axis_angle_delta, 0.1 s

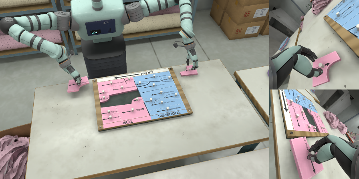R 490 -188 56, 0 0 -100, 83 56 0, 6, tips 13 28 105, 20 46 105, 6 47 106. L 492 502 40, 0 0 -100, -95 -32 0, 32, tips 13 -17 104, 20 -62 105, 6 -61 105. Base. Camera 1397 -29 990, -64 12 -76, 21 98 -1

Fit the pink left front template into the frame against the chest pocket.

right position: 0.0 0.0 0.0; rotation: 0.99 -0.12 -0.03 0.1; gripper: 0.0; thumb: 0.0 0.3 -0.1; index: 0.0 -0.1 -0.1; middle: 0.0 -0.2 -0.1
left position: 0.0 -0.1 0.0; gripper: 3.3; thumb: 0.0 0.0 0.0; index: 0.0 0.0 0.0; middle: 0.0 0.0 0.0
base: 0.0 0.0 0.0
